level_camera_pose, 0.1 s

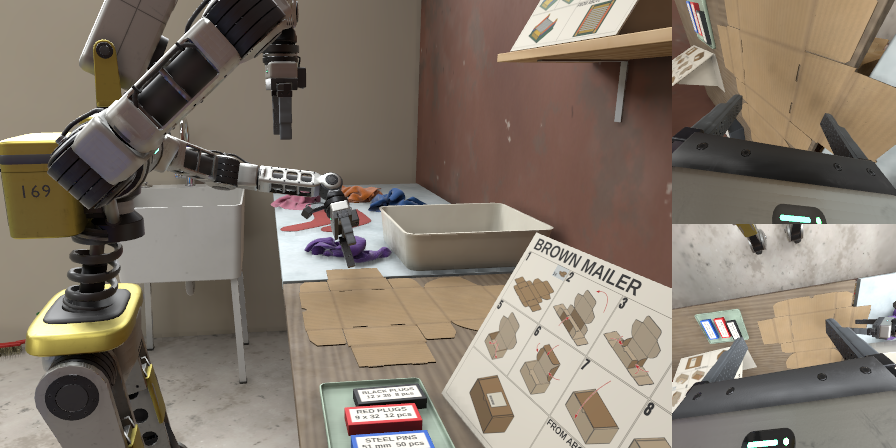R -101 72 1042, 0 100 0, -20 0 98, 110. L 36 397 1345, 25 69 -68, 1 70 71, 110. Base. Camera 484, 0 23 97, 100 0 0
R475518511500600500480500598110 L509599586525569432501570571110 B500500500

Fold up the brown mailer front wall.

L514599579519571432502569573110
